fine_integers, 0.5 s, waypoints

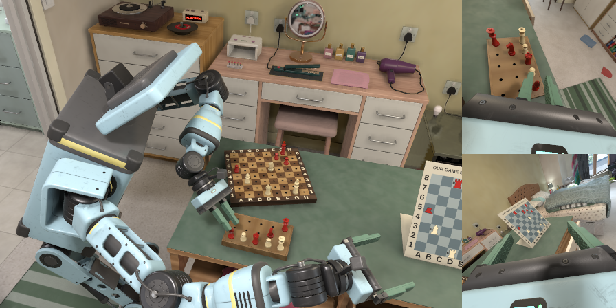R 787 -453 1168, 93 35 -8, 34 -93 -15, 110. L 449 -199 1003, 59 -52 -61, -66 -75 1, 23. Base. Camera 431 -981 1848, 1 80 -60, 100 0 2
78656,-45335,116840,-20776,-2199,-18627,11000,44861,-19908,100299,24046,-8933,11791,2267,0,0,0

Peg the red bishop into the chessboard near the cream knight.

78659,-45343,116843,-20773,-2200,-18629,11000,44935,-19846,97866,24051,-8928,11787,2267,4,-3,0
